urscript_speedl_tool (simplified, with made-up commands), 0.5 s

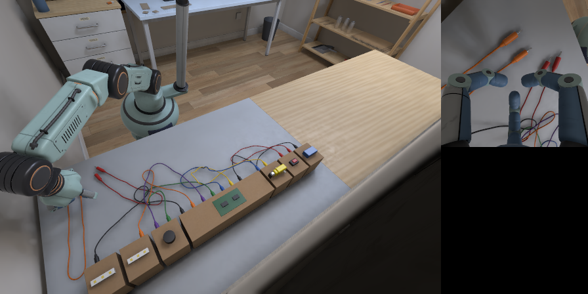R -394 584 271, -15 95 29, 61 -15 78, 24, tips 0 -20 132, 17 10 133, -17 10 133. Base. Camera 636, 5 78 63, 100 -6 0

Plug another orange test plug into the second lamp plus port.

speedl(in_tool([0.017, -0.015, 0.015, -0.02, 0.03, -0.09]), a=5)
rq_move(212)
set_thumb([0.000, 0.000, 0.000])
set_index([0.000, 0.000, 0.000])
set_middle([0.000, 0.000, 0.000])
set_base([0.000, 0.000, 0.000])
